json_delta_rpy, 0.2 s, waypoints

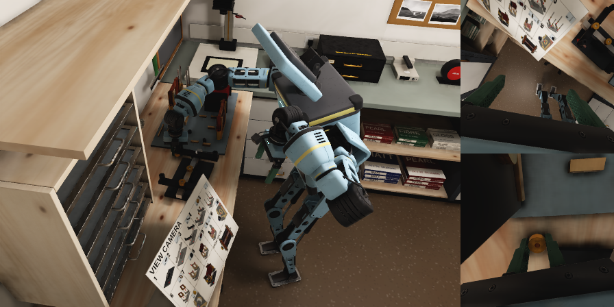R 582 -197 20, 0 0 -100, -98 17 0, 29. L 317 289 352, 26 0 -97, 0 -100 0, 110. Base. Camera 631 1067 1175, -18 -71 -68, -98 21 3

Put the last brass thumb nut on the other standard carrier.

{"right": {"position": {"x": -3.0, "y": -1.1, "z": 27.0}, "rotation": {"roll": 0.0, "pitch": 0.0, "yaw": 0.5}, "grip": 0.21}, "left": {"position": {"x": -0.3, "y": 0.1, "z": 0.3}}, "base": {"forward": 0.0, "left": 0.1, "turn_left": 0.0}}
